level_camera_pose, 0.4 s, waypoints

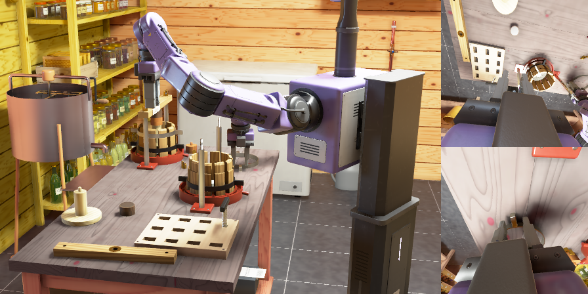R 73 679 2098, 0 99 14, -100 0 -3, 36. L -194 371 1689, 0 100 0, 19 0 98, 27. Base. Camera 712, 0 28 96, 100 0 0
R518670775500599514400500497036 L452593672500600500519500598027 B500500500

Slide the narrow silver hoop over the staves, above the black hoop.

R519674774500599514400500498036
